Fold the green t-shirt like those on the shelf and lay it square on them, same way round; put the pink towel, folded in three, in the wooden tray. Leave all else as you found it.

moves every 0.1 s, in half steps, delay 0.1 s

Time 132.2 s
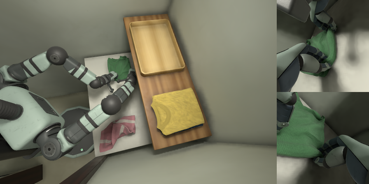C571 R509736362502599514514485598009t513528604i518552605m504547606r489544602e484647281 L479736353508599513446515417008t513468606i518447605m503449605r489455603e415648340

Lt500490497i500505499m500503500r501500499
Rt501519492 Lt501482493i499510497m500505498r501499499
Lt502476488i499515495m501508497
Ri500489496 Lt502477489r501503498
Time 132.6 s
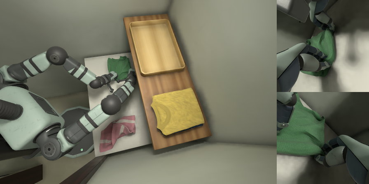C571 R509736362502599514514485598005t514532604i517551605m504547606r489544602e484647281 L479736353508599512446515417003t513464605i517447606m503449605r489453603e415648340

hold
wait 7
R500502497 L497502500
R500496497 L497496500500500500500e495504512
R498490496500500500500 L494488500e495504514
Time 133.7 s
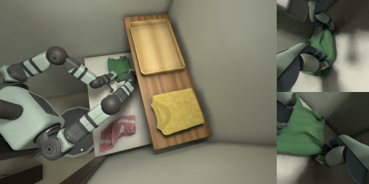C571 R509736362502599514514486598005t514532603i518551605m504547606r489544602e484647281 L479735353508599512446515417003t513464605i517448605m504450605r490454602e415648341

R498480496503500500500 L492480503501500499500e492498515
R496470496504502498500 L492472503503500497500
R496464496504502498500 L490466502503500497500
R493464493507504498500 L486466498505506497500r500502499
